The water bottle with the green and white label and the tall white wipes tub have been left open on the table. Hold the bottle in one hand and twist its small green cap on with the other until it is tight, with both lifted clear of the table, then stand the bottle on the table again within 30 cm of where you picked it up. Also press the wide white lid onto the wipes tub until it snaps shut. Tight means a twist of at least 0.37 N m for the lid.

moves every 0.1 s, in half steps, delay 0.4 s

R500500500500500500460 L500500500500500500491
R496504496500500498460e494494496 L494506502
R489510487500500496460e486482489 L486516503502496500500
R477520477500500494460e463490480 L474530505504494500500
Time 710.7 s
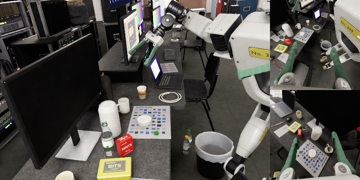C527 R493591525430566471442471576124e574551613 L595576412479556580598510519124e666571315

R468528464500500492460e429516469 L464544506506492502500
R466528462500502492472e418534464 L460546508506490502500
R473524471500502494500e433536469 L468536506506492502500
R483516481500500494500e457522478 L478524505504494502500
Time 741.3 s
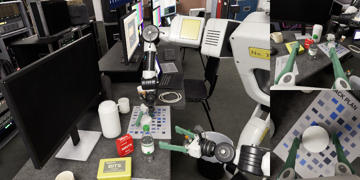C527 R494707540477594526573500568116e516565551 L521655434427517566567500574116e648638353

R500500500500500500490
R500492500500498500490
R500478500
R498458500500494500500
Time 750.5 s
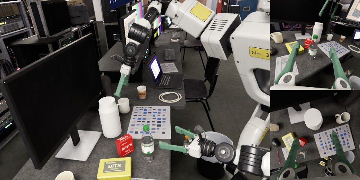C527 R469629509466593510529500596124e532522555 L521655434427517566567500574116e648638353

hold
hold
hold
hold
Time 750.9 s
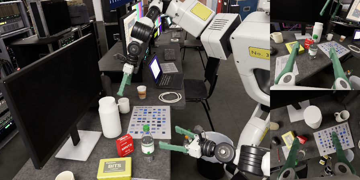C527 R471628509466594510529500596124e533521555 L521655434427517566567500574116e648638353

hold
hold
hold
hold
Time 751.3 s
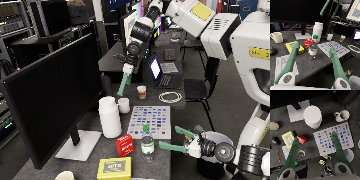C527 R471628509467594510529500596124e533521555 L521655434427517566567500574116e648638353

hold
hold
hold
hold
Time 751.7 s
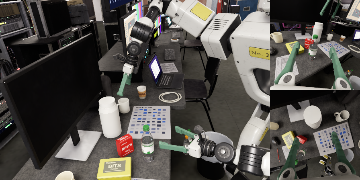C527 R471628509467594510529500596124e533521555 L521655434427517566567500574116e648638353

done
